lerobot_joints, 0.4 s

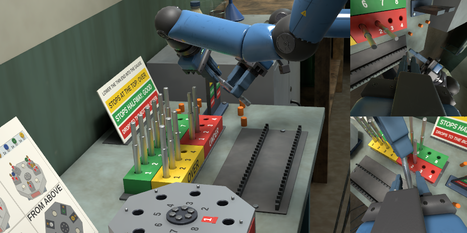R joints 4 -24 116 31 -57 -48, 415 -140 153, 59 40 -71, 57 -82 1, 38. L joints -24 23 75 40 -101 8, 458 -110 204, -34 -54 -77, -28 -72 63, 12. Torso joints 827. Base. Camera 219 1328 681, 22 -90 -37, -98 -21 -8
{"right_j1.pos": 3.8, "right_j2.pos": -24.2, "right_j3.pos": 115.7, "right_j4.pos": 31.2, "right_j5.pos": -57.3, "right_j6.pos": -48.0, "right_grip.pos": 41, "left_j1.pos": -24.3, "left_j2.pos": 23.4, "left_j3.pos": 74.8, "left_j4.pos": 40.3, "left_j5.pos": -101.2, "left_j6.pos": 7.6, "left_grip.pos": 12, "t1.pos": 826.5, "forward.pos": 0.0, "left.pos": 0.0, "turn_left.pos": 0.0}

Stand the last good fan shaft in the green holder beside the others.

{"right_j1.pos": 5.9, "right_j2.pos": -24.1, "right_j3.pos": 115.2, "right_j4.pos": 29.3, "right_j5.pos": -57.6, "right_j6.pos": -44.5, "right_grip.pos": 41, "left_j1.pos": -25.9, "left_j2.pos": 26.0, "left_j3.pos": 74.3, "left_j4.pos": 30.7, "left_j5.pos": -98.8, "left_j6.pos": 4.5, "left_grip.pos": 8, "t1.pos": 826.6, "forward.pos": 0.1, "left.pos": 0.0, "turn_left.pos": 0.0}
